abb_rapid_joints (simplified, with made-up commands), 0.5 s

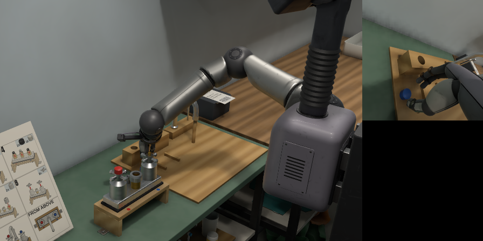R joints 104 22 48 88 -108 -75 129, 557 -132 53, 0 0 -100, 54 -84 0, 31, tips 13 18 105, 20 61 105, 5 61 105, -8 34 55. Torso joints 771. Base. Camera -210 1127 928, 41 -79 -45, -87 -49 7
MoveAbsJ [103.8,22.2,48.4,88.4,-108.4,-74.8,128.8], v10, fine, tool0;
g_MoveTo 31.0;
Set_thumb [12.5,17.5,104.5];
Set_index [20.0,61.1,105.3];
Set_middle [5.5,61.1,105.4];
Set_ring [-8.4,33.8,55.5];
Set_torso [771.3];
Set_base [0.0,0.0,0.0];

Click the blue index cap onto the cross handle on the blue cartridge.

MoveAbsJ [100.3,21.2,48.5,86.1,-110.4,-73.8,129.8], v30, fine, tool0;
g_MoveTo 30.7;
Set_thumb [12.2,16.9,104.5];
Set_index [19.9,61.1,105.3];
Set_middle [5.4,61.0,105.4];
Set_ring [-8.4,34.0,55.1];
Set_base [0.1,0.0,0.0];
